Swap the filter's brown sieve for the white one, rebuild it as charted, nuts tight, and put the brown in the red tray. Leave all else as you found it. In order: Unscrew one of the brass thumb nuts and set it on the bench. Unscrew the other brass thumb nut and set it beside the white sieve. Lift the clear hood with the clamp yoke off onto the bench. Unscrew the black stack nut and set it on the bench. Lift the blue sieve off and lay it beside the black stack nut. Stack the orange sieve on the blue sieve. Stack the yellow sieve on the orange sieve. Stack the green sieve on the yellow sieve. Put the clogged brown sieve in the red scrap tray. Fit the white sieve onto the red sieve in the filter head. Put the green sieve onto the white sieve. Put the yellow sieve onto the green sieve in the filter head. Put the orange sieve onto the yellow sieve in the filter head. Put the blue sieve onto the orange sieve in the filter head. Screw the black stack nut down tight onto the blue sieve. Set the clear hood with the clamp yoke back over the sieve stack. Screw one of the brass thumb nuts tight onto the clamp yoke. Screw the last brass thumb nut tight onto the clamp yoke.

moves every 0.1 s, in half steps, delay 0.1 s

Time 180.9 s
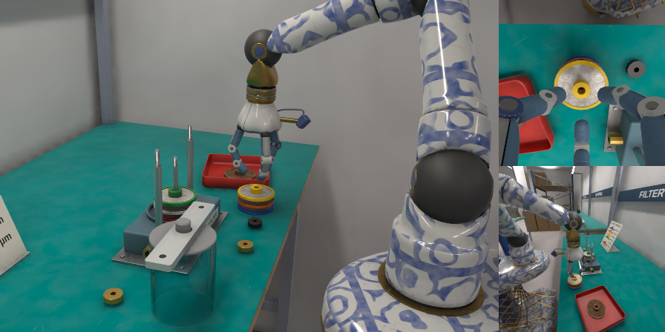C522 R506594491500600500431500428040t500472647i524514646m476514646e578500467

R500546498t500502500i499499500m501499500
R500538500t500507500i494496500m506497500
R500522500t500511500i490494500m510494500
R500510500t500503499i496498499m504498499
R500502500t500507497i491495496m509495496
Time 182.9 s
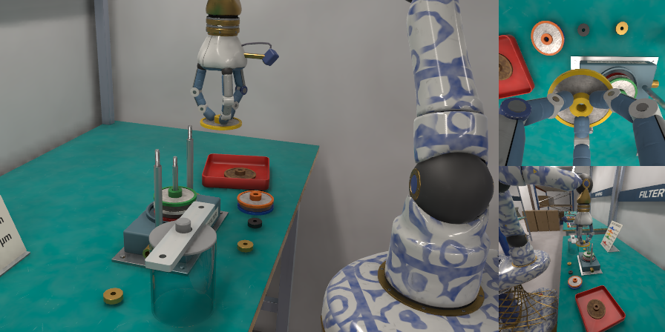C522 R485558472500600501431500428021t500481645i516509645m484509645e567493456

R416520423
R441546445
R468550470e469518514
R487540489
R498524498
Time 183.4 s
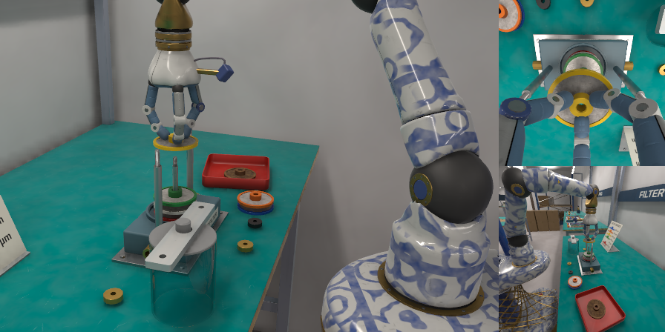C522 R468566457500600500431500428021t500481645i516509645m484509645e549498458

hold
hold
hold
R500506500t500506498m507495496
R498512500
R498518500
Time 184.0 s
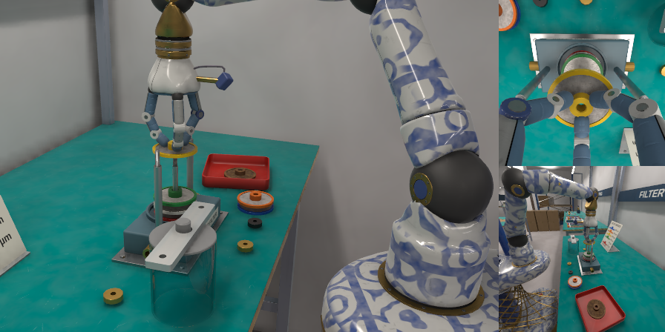C522 R468568456500600500431500428021t500481645i516509645m484509645e549498458

R500524500
R500534500
R500546500
R500562498
R500568500
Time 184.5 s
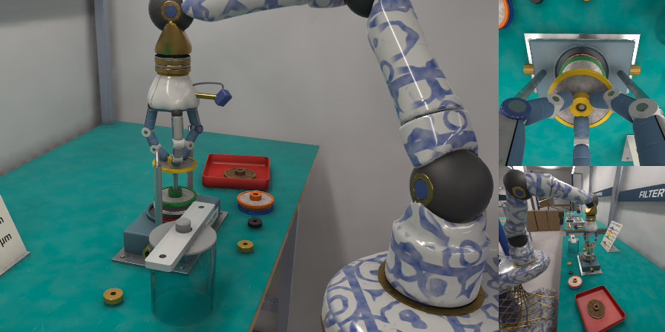C522 R468577456500600500431500428021t500480646i516509645m484509645e548501460

R500550500
R502524500t500505498i495497498m505497498
Rt500502499i498499499m502499499
Rt500499500i501500500m499500500
Rt500498500i501500500m499501500
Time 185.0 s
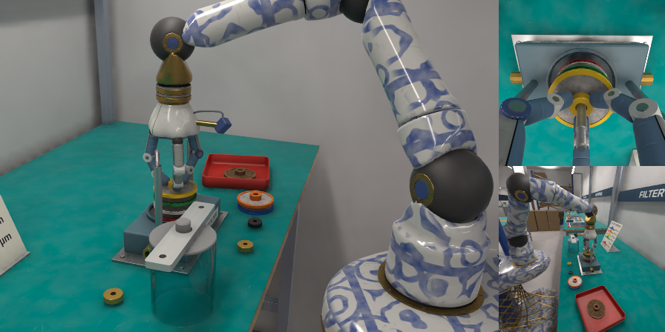C522 R468586456500600500431500428022t500480646i516509645m483509645e547502462

Rt500498500i502501500m499501500
Rt500497500i502501500m498501500
Rt500495500i505503500m495503500
Rt500493501i505503501m494504501
R500492500t500493501i505503501e502504504
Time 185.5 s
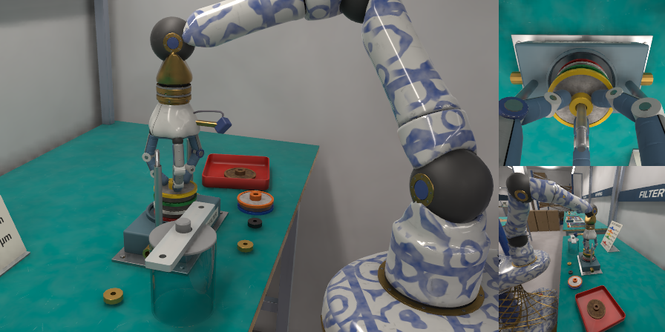C522 R468586456500600500431500428028t500477645i519510645m481510645e547502462

R500480500t500494501i504503501
R500454500t500498501i502502501
R498426500t500501500
R500408502t500502500
R502406504
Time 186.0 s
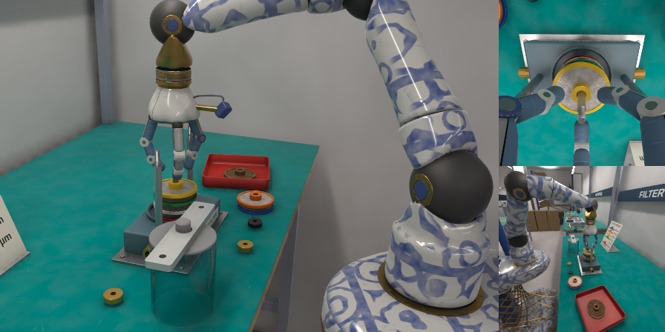C522 R468574456500600500431500428040t500471647i524514647m476513646e549499458

R519418517e523484489
R540434536
R569464564
R590496583
R601536594
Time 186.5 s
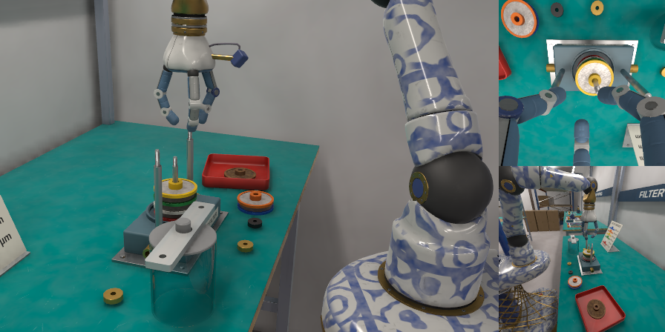C522 R476558464499600500431500428040t500472646i524514647m476514646e558495456

R603572594e577504520
R595596587e566516532
R586606579e554522535
R561606553e532524536
R534602530
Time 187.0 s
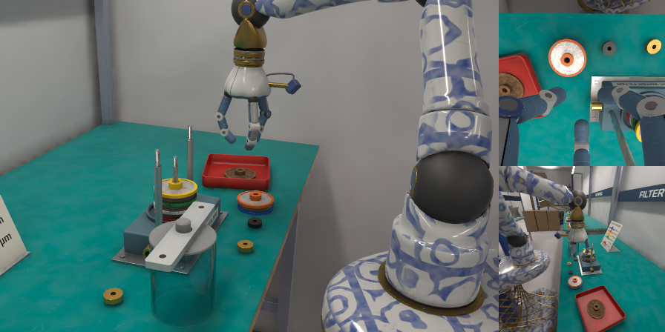C522 R502577488499600500431499428040t500472646i524514647m476514646e577496462

R513582511
R504556502
R500528500
hold
hold
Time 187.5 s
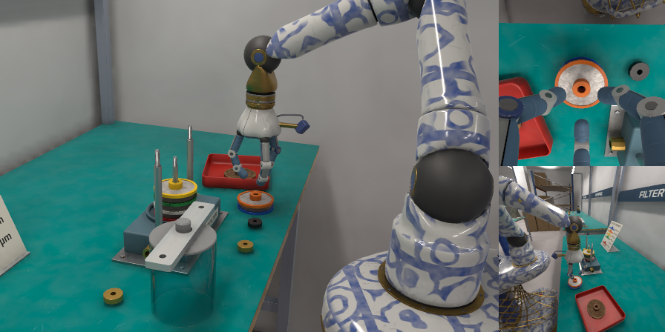C522 R506596492500600500431500428040t500472646i524514647m476514646e577501468

hold
R500512498
R498528498
R498542498
R500546500t500502500i497498500m501499501
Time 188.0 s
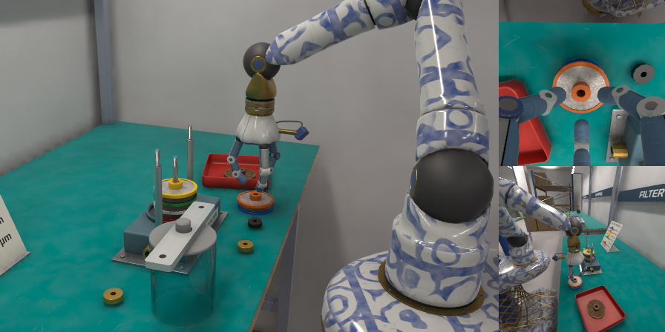C522 R506600492500600500431500428040t500472646i524514647m476514646e577502469

R502534500t500508500i492495500m506497501
R500518500t500507500i495497500m505497500
Rt500504499i494497498m506497498
R500502500t500501500i498499500m502499500
Ri496498500m504498500
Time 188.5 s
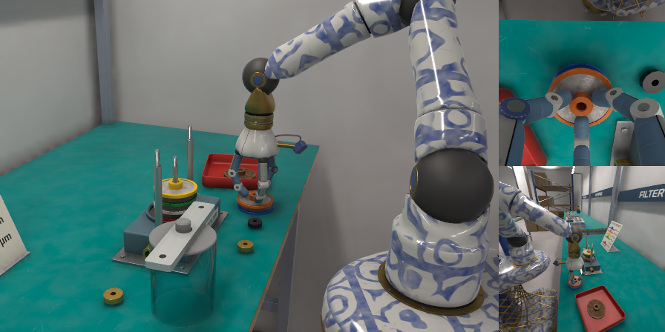C522 R506607491500600500431500428026t500479646i518510646m482510646e575504472

Rt500499501
R500500500t500500501i500499500m501500500
R500492500t500504499i496498498m504498498
R500478500t500507497i492495496m508496496e508498496
R500450500t500509496i490494495m510494495
R500424500
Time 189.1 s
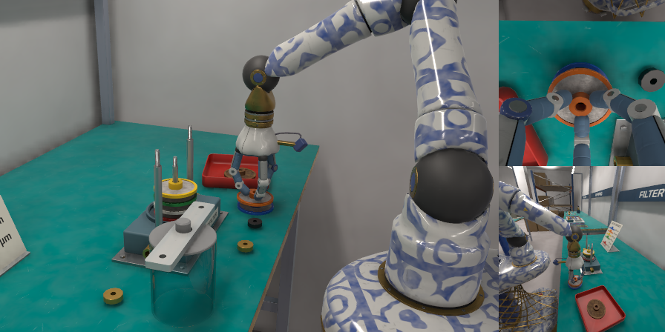C522 R506603491500600500431500428022t500480646i515509646m484509646e576503470

R500406500t500507497
R496396498
R483392485e500474466
R462392466e484478471
R435394442e461480472
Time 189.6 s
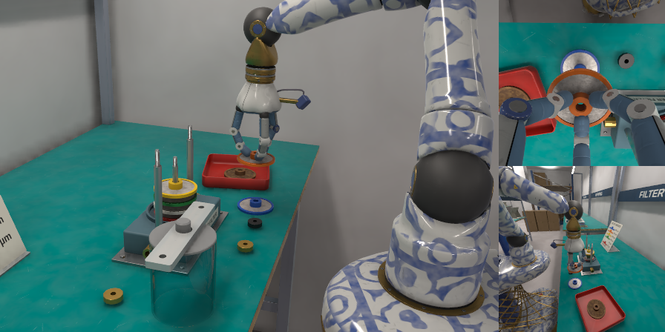C522 R504577489500600501431500428021t500480646i515509646m484509646e577495460

R414398421e441486473
R401414411e427494480
R399438406e418504490
R403474411
R410508417
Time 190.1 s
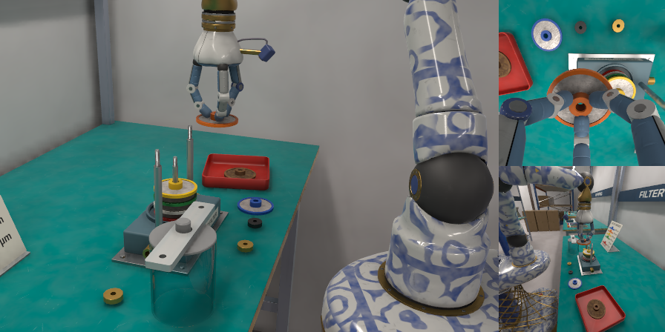C522 R481555468500600500431500428021t500480646i515509646m484509646e559494456

R433538438
R460554462
R481548483m510496495
R494536496
R500520500
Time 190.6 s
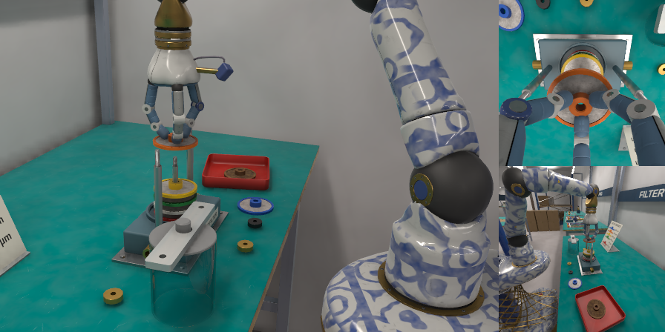C522 R468565456500600500431500428021t500480646i515509646m484509646e549498457

hold
hold
hold
R500504500
R500512500
R500518500
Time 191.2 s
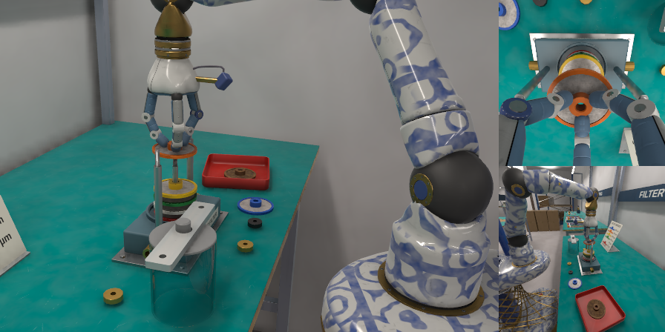C522 R468568456500600500431500428021t500480646i515509646m485509645e549498457

R500524500
R500528500e495510512
R500534500e495510514
R500544500e493510514
R500548498e491510512
